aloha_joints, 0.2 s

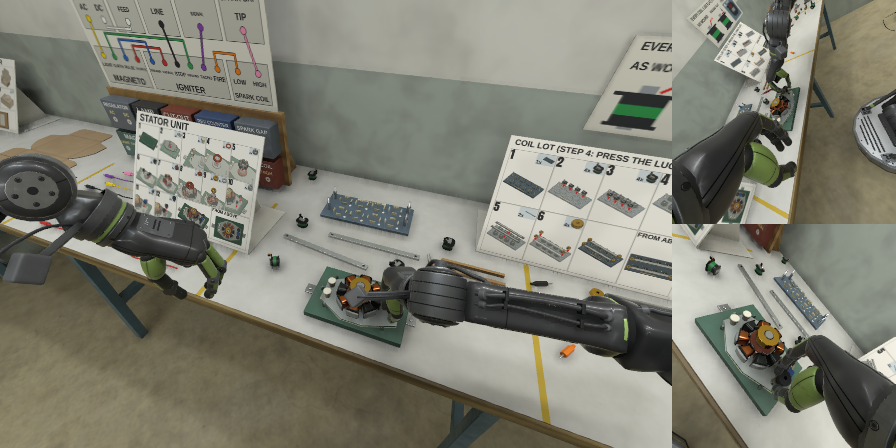R joints 68 35 -86 120 34 -81 79, 447 -62 866, 1 2 -100, 99 13 1, 20, tips 15 29 123, 24 56 125, 11 71 129, -10 41 58, -22 40 53. L joints 124 80 -118 123 116 -60 -32, 359 254 1005, -1 1 -100, -36 93 1, 24, tips 15 -27 124, 24 -66 125, 6 -66 126, -10 -41 66, -21 -39 60. Torso joints 404. Base. Head 6 41. Camera 106 14 1381, 75 7 -66, 10 -100 0
[2.163, 1.404, -2.066, 2.150, 2.022, -1.044, -0.563, 0.25, 0.015, -0.027, 0.124, 0.024, -0.066, 0.125, 0.006, -0.066, 0.126, -0.010, -0.041, 0.066, -0.021, -0.039, 0.060, 1.187, 0.619, -1.504, 2.089, 0.586, -1.419, 1.376, 0.20, 0.015, 0.029, 0.123, 0.024, 0.056, 0.125, 0.011, 0.071, 0.129, -0.010, 0.041, 0.058, -0.022, 0.040, 0.053, 0.404, 0.000, 0.000, 0.000, 0.099, 0.719]

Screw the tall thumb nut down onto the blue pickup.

[2.159, 1.405, -2.067, 2.141, 2.026, -1.044, -0.574, 0.25, 0.015, -0.027, 0.124, 0.024, -0.066, 0.125, 0.006, -0.066, 0.126, -0.010, -0.041, 0.065, -0.021, -0.039, 0.060, 1.256, 0.739, -1.561, 2.054, 0.760, -1.050, 0.924, 0.34, 0.015, 0.023, 0.124, 0.024, 0.069, 0.125, 0.007, 0.074, 0.125, -0.010, 0.041, 0.061, -0.021, 0.038, 0.055, 0.405, 0.000, 0.000, -0.001, 0.101, 0.718]
